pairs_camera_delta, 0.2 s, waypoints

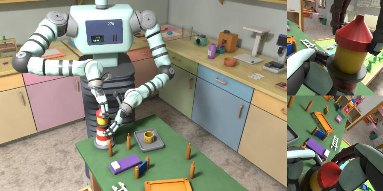R -176 78 1063, -1 87 49, 38 46 -80, 54, tips 6 2 104, 18 68 105, 4 69 105. L -177 152 1106, -80 58 12, -23 -48 85, 59, tips 14 0 104, 19 -72 105, 4 -73 105. Base. Camera 1512, 1 -87 -49

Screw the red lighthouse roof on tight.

R: position x=+1 y=+1 z=-1 rotation rx=-0.2 ry=-0.7 rz=+0.2 grip=+1 thumb thumb_x=+1 thumb_y=+2 thumb_z=+0 index index_x=+0 index_y=+3 index_z=+0 middle middle_x=+0 middle_y=+2 middle_z=+0 | L: position x=+2 y=+1 z=+0 rotation rx=-0.1 ry=-0.3 rz=-0.2 grip=+2 thumb thumb_x=-1 thumb_y=+0 thumb_z=+0 index index_x=+0 index_y=-2 index_z=+0 middle middle_x=+0 middle_y=-3 middle_z=+0 | base forward=+0 left=+0 turn_left=+0.0
